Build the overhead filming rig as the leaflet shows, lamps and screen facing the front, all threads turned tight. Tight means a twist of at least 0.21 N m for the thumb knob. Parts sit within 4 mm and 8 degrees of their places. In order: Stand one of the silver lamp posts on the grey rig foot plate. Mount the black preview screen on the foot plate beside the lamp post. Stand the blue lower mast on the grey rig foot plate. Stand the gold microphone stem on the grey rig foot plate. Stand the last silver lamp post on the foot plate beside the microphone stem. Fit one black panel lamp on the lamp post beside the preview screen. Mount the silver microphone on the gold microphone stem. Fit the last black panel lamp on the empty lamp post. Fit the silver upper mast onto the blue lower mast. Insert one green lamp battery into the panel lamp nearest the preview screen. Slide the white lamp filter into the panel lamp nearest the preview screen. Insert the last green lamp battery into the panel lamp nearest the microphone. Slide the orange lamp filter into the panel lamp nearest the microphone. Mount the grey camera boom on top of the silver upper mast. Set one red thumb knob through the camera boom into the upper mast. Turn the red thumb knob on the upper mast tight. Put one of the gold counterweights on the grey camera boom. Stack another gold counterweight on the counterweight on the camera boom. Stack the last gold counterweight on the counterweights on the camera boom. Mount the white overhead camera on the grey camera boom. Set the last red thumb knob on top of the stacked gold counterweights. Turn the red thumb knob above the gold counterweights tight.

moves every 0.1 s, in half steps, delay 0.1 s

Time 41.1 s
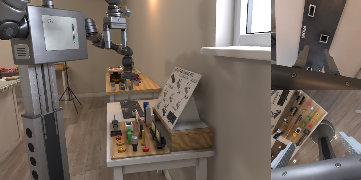C512 R477498512500600500447500415110e420398490 L481583688501600501599499513034e431487705

L512500379e582488494
L510504377e606480487
L510504380e626472476
L513504383e657452456
L514504384e686432431
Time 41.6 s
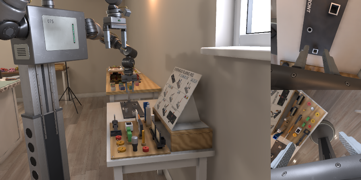C512 R477498512500600500447500415110e420398490 L484583659501600501599499513034e458481701

L511508381
L510512377e671474381
L510512377e640506380
L509512376e609534385
L513512377e588546389
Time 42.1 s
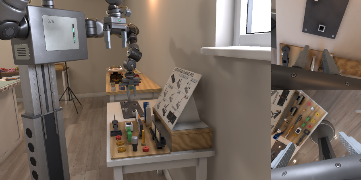C512 R477498512500600500447500415110e420398490 L487585630500600501599499513034e498476674

L513512380499498501500e569552393
L516512380e562546386
L516512380e557536377
L516512380e551526371
L514512382e541520372
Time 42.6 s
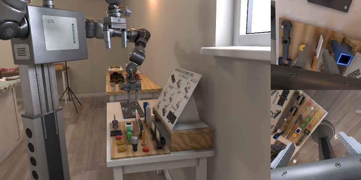C512 R477498512500600500447500415110e420398490 L491589601500600500599500514034e513486645

L517512382e531516373
L518514383
L520514382
L520514382
L520514382
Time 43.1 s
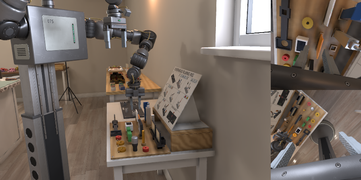C512 R477498512500600500447500415110e420398490 L496592572500600500599500514034e518491616

L518514386
L518514392e488508398
L515510411
L513508435
L507506463
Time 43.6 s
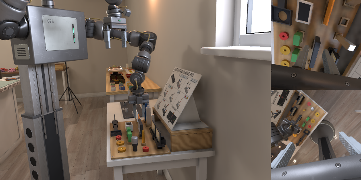C512 R477498512500600500447500415110e420398490 L500595547500600501599500514034e516493594

hold
hold
hold
hold
L501520499
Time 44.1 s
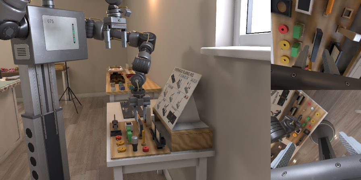C512 R477498512500600500447500415110e420398490 L501596544500600500599500514034e515493593

L501542499
L501552499
L501544499
L501524499
hold
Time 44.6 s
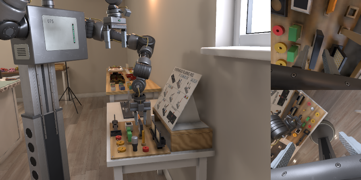C512 R477498512500600500447500415110e420398490 L501605544500600500599500514034e513500591

hold
hold
hold
L500500500500502500466
hold
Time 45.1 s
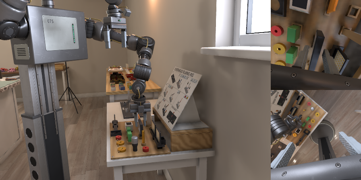C512 R477498512500600500447500415110e420398490 L501605544500600500599500513034e513500591

hold
hold
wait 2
L499496499
L499476499
L500458500
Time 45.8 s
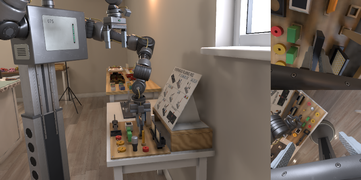C512 R477498512500600500447500415110e420398490 L501604543500600500599500513015e513499591

L501462501
L499482501
hold
hold
hold
L500472506e508476503
